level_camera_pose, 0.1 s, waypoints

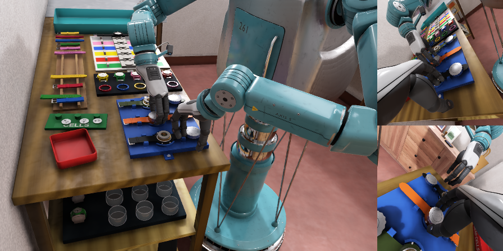R -43 460 700, -1 100 1, 40 1 -92, 46, tips 16 16 125, 24 77 125, 6 78 125. L 50 440 570, 0 100 0, 66 0 -75, 50, tips 15 -14 125, 24 -79 125, 6 -79 126. Base. Camera 1297, 6 57 82, 99 -11 0
R489615425499600501540501408046t500500500i500500500m500500500 L512610392500600500566500425050t500500500i500500500m500500500 B500500500

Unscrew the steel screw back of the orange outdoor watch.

R489615425500600500493500400046t499499500i500501500 L513610392500600500566500425050m500499500
